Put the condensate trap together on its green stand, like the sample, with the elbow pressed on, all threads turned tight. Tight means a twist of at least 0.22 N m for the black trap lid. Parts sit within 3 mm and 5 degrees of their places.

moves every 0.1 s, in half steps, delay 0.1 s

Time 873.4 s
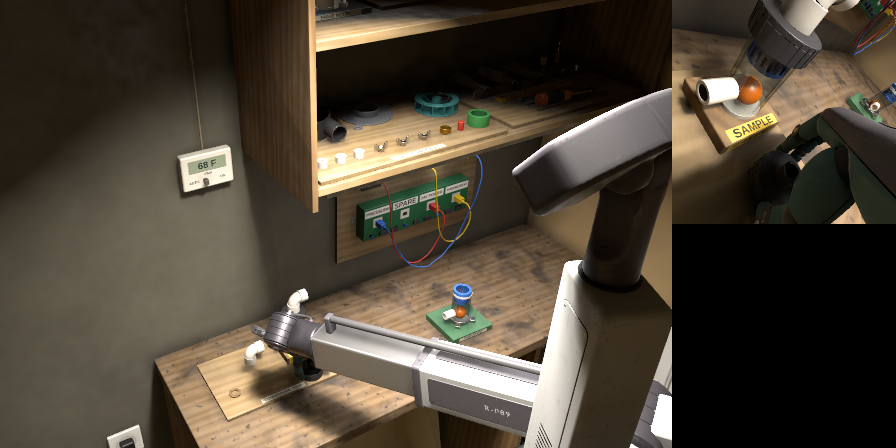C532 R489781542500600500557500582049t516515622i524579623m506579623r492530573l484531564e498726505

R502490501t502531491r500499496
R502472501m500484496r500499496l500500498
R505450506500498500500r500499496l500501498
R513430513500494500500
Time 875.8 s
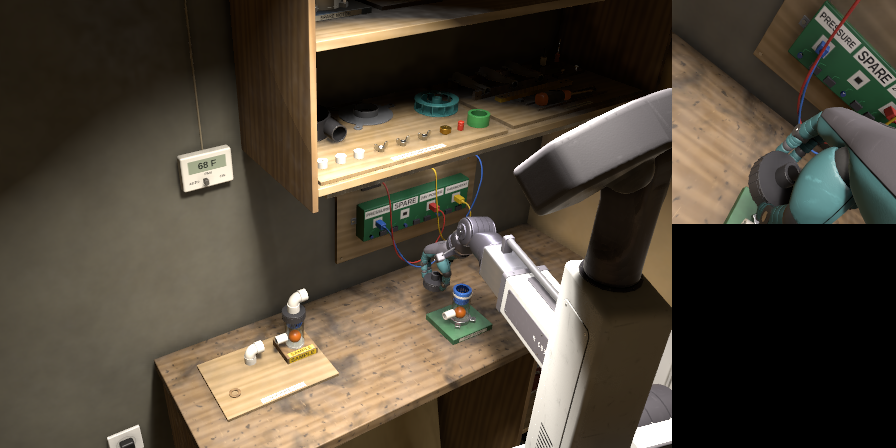C532 R569747589500600500448500585049t515514622i524579623m506579623r492529564l483531556e594698543

R584510516498470499500
R563508511500478500500
R537506506500486500500
R517502504
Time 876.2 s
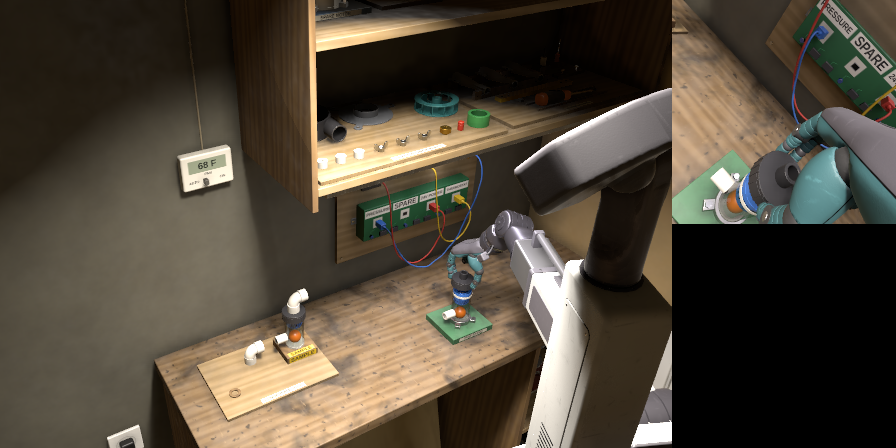C532 R586749592500600500431500572049t515514622i524579623m506579623r492529564l483531556e611699549

hold
hold
hold
R491506499
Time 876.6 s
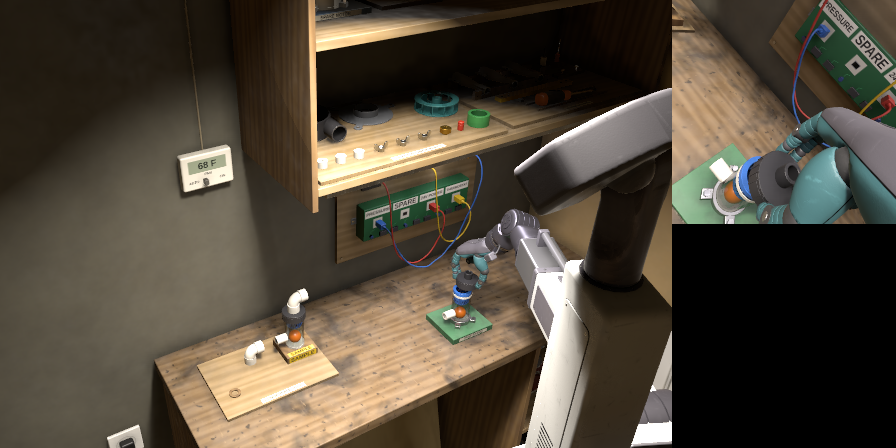C532 R588749592500600500429500570049t515514622i524579623m506579623r492529564l483531556e613699550

R482514498
R487520498
R494524501
R501522503
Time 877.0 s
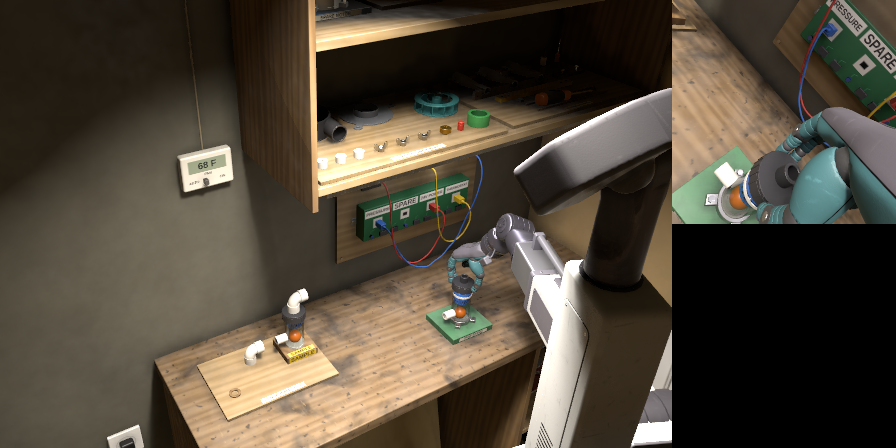C532 R585753592500600500429500570049t515514622i524579623m506579623r492529564l483531556e611702550

R502520501
hold
hold
Rt502530492m500485496
Rt502531491i498486499
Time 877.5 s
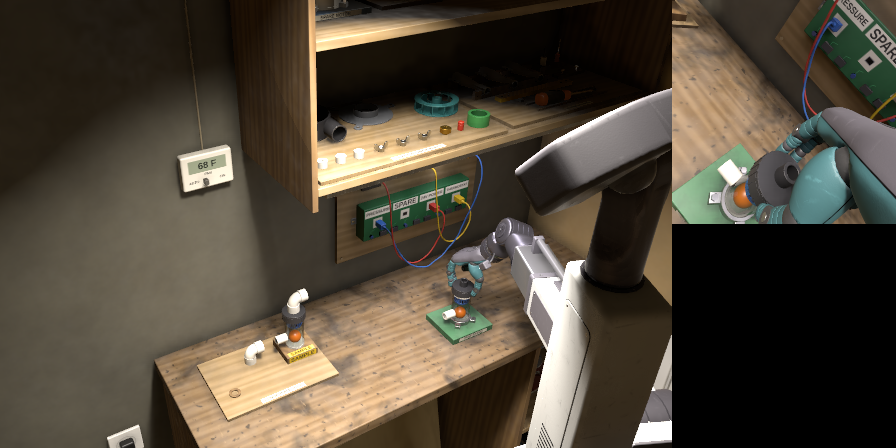C532 R585755592500600500429500570049t516514622i524578623m506578623r492529564l483531556e611704550

R501508503500506500500t501528493i499487499m500486497
R499508504500546500500t501524494i499490499m500488497
R499508504500588500500t501521496i499491500m500490498
R501508503501610498500t500518496i499493499m499491498
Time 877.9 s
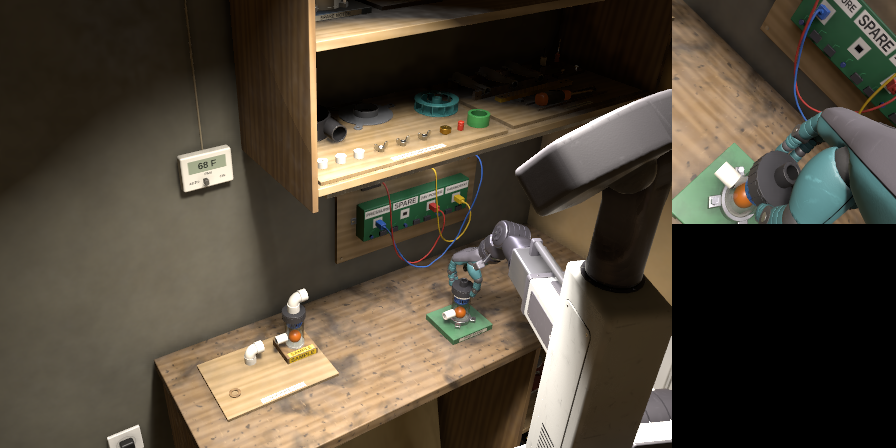C532 R585755592500600499445501584049t516514622i524578623m507578623r492529564l483531556e609704548

R499506504501616498500t500517497i499493500
R501506506501616498500t501515497m499491498
R501504506503616499500i499494500m500492499
R502504504503616499500t502514498
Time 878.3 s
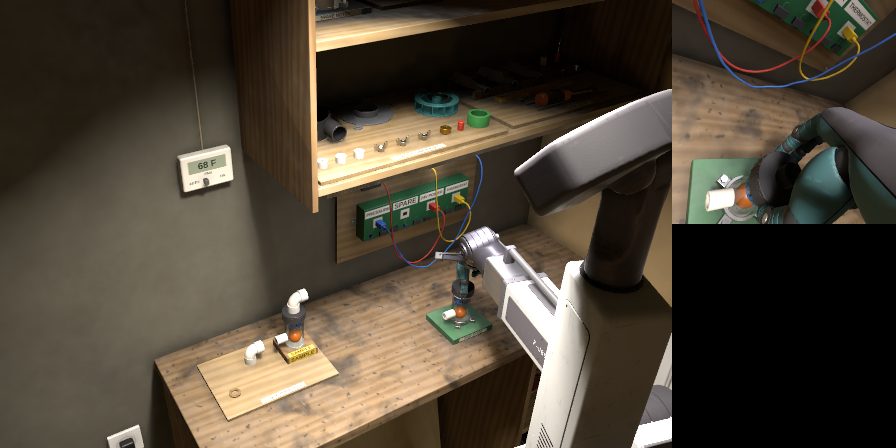C532 R585755592499600499523501597050t515513622i524578623m506579622r492529564l483531556e593704540

R502502504501618498500
R502502504499618497500t502513498
R501502506499616497500t502510499i499496500m500494499
R501502503500616500500t501504500i500499500m500498500
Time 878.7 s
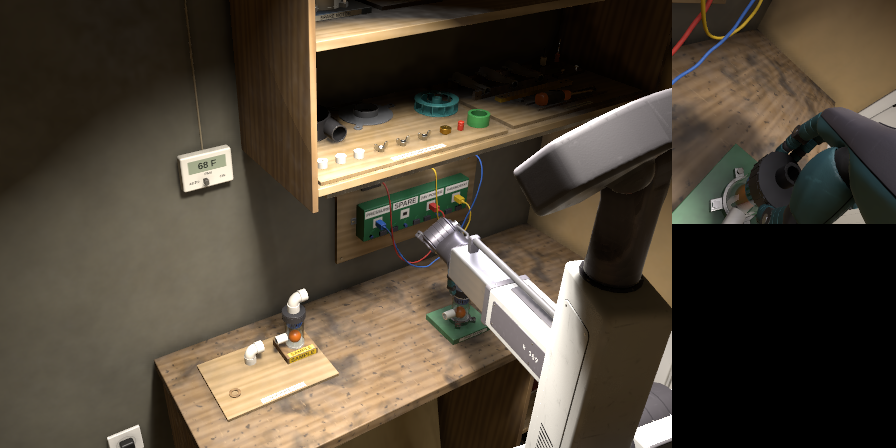C532 R585755592499600500588501548050t514513622i524579623m506579623r492529564l483531556e575704550

R501500503498608499500t501500500i500501500m500501500r500500501
R501500503498570499500t501499500r500500501
R501500503498528499500r500500499
R502500501t500498500i500501500m500500499r500500499
